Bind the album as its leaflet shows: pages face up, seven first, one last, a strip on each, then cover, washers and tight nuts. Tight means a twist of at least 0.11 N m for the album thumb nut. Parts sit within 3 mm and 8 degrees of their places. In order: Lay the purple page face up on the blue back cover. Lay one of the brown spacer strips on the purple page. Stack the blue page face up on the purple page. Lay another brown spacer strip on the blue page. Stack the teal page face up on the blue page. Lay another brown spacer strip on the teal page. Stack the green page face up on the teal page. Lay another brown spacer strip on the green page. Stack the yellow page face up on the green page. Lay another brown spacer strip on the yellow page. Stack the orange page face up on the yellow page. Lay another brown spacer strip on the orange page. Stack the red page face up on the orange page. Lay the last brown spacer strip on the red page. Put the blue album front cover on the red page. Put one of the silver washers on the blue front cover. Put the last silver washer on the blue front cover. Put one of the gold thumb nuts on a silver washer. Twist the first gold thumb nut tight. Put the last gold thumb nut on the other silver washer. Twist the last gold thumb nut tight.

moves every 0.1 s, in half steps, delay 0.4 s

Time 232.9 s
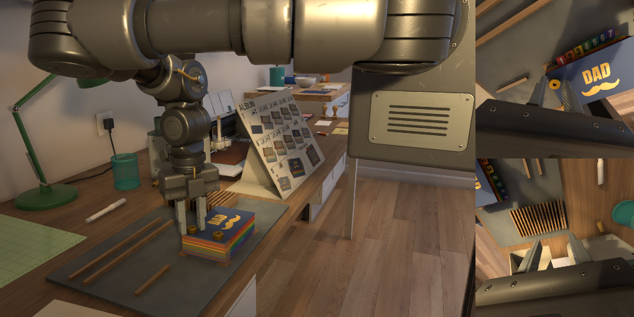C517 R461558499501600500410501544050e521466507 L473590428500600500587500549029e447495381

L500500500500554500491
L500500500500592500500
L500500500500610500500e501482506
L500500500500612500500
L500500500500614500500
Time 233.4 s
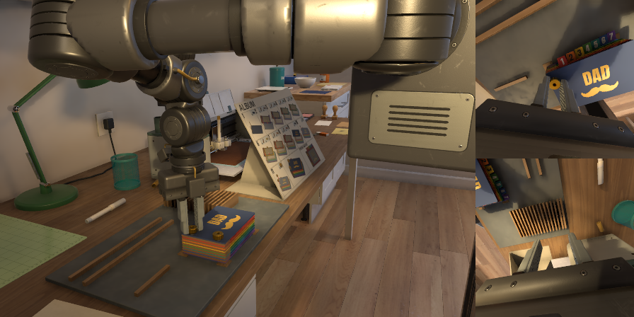C517 R461558499501600500410501544050e521466507 L474589428500600500589500545020e447495381

L500500500500614500500
L500500500500614500500e505486511
L500500500500614500500
L500500500500612500500
L500500500500612500500e505484511
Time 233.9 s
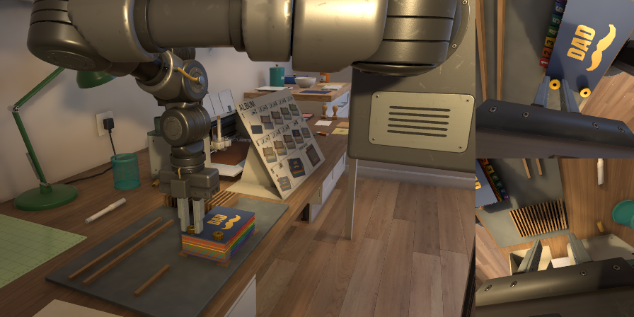C517 R461558499501600500410501544050e521466507 L474589428500600500589500453020e448492382

L500500500500612500500
L500500500500612500500
L500500500500614500500
L500500500500614500500e505482511
L500500500500614500500
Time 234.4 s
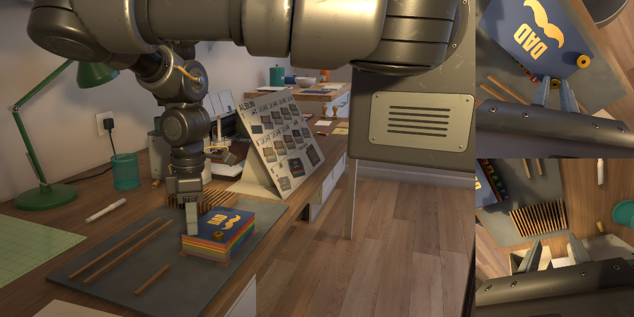C517 R461558499501600500410501544050e521466507 L474589428500600500504500400020e448488383

L500500500500614500500
L502500501500614500500
L502500501500614500500
L502500501500614500500e500502500
L502500501500614500500
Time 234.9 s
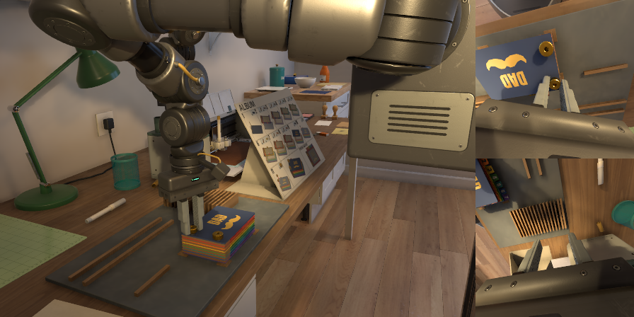C517 R461558499501600500410501544050e521466507 L474589428500600500416500446020e449484385

L502500501500614500500
L502500501500614500500
L502500501500614500500e496506495
L502500501500614500500
L502500501501614498500
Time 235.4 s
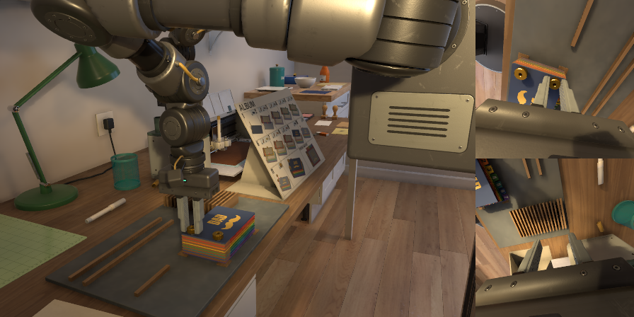C517 R461558499501600500410501544050e521466507 L473590428500600500411500545020e449483386

L502500501501606498500
L502500501500568500500
L502500501500526500500
hold
hold
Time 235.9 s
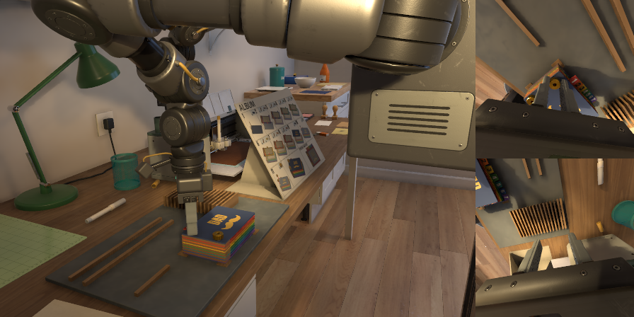C517 R461558499501600500410501544050e521466507 L473590428500600500494500600020e450482387

L502500501500496500514
L502500501500488500509
L502500501500450500500
L498500499500410500500e497508493
L498500499500392500500
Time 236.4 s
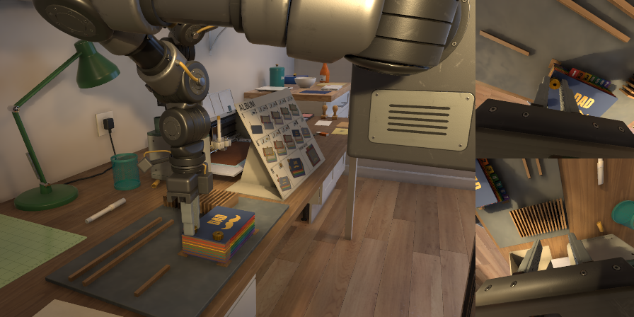C517 R461558499501600500410501544050e521466507 L473590428500600500524500597020e450481387

L501500498500386500500
L500500500500386500500
L500500500500386500500
L500500500502386501500e497512493
L501500498500386500500
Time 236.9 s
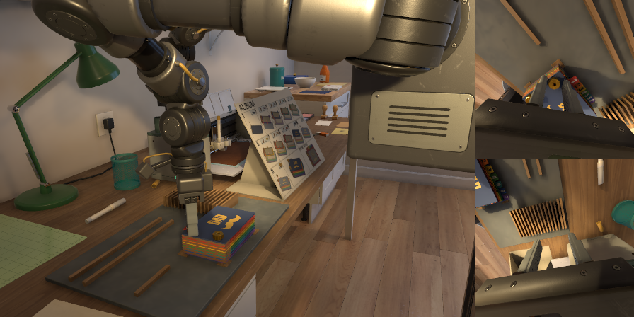C517 R461558499501600500410501544050e521466507 L474590428500600500470500595029e449483386

L500500500500386500500
L500500500500386500500
L500500500500386500500e500510497
L500500500500386500500
L502500501500388500500
